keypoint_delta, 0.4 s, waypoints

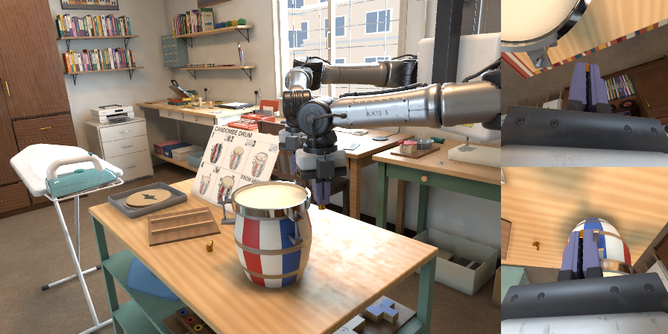R 115 305 989, 0 100 0, 85 0 -53, 3. L 132 301 749, 1 100 1, 100 -1 8, 3. Base. Camera 536, -2 29 96, 100 7 0

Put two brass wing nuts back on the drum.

R482474454504501499496501503 L445482491493499501503499495 B500500500
